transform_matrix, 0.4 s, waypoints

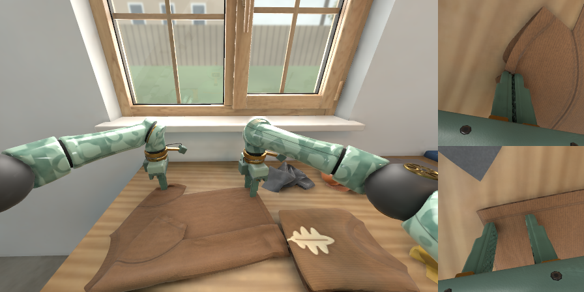R 676 -112 801, 0 0 -100, -98 -22 0, 35. L 701 202 794, 0 -1 -100, -98 -20 0, 1. Base. Head 0 26. Camera 279 0 1161, 90 0 -44, 0 -100 0
right matrix: 0.222 -0.975 -0.001 0.676 -0.975 -0.222 0.000 -0.112 0.000 0.001 -1.000 0.801; gripper: 0.035
left matrix: 0.198 -0.980 -0.002 0.701 -0.980 -0.198 -0.012 0.202 0.011 0.004 -1.000 0.794; gripper: 0.001
base: 0.000 0.000 0.000
head: -0.002 0.450

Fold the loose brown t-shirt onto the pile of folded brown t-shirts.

right matrix: 0.222 -0.975 -0.002 0.676 -0.975 -0.222 0.000 -0.111 0.000 0.002 -1.000 0.797
left matrix: 0.197 -0.980 -0.007 0.701 -0.980 -0.197 -0.011 0.202 0.010 0.009 -1.000 0.791; gripper: 0.000
